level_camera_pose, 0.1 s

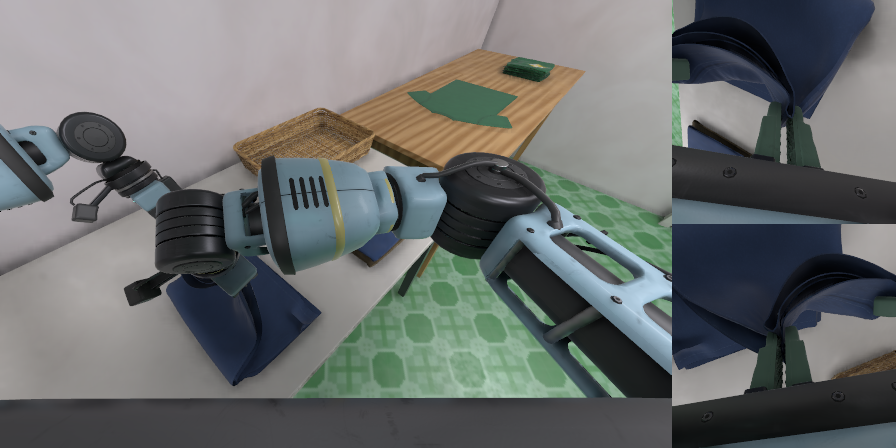R -197 383 211, -26 92 30, -75 -39 53, 5. L -297 384 295, 35 92 -16, -72 38 58, 8. Base. Head 0 50. Camera 543, 0 77 64, 100 0 0
R451596303474592530425461553005 L426596324535592484428538558008 B500500500 E500500

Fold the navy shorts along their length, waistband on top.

R449596301474592530425461553005 L424596322535592484428538558006 B505495500
